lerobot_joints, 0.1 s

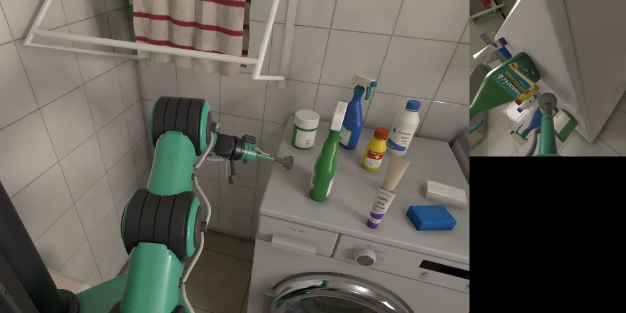R joints -55 55 -7 86 95 -62 -107, 598 361 894, 88 -26 -39, -14 63 -76, 40. Torso joints 581. Camera 59 -194 1450, 43 69 -58, 86 -50 4
{"j1.pos": -55.5, "j2.pos": 54.9, "j3.pos": -7.2, "j4.pos": 85.9, "j5.pos": 95.4, "j6.pos": -61.8, "j7.pos": -106.8, "grip.pos": 100, "t1.pos": 581.0}

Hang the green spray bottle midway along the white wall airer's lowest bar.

{"j1.pos": -56.6, "j2.pos": 59.6, "j3.pos": -8.1, "j4.pos": 79.8, "j5.pos": 98.8, "j6.pos": -68.7, "j7.pos": -116.9, "grip.pos": 100, "t1.pos": 581.0}
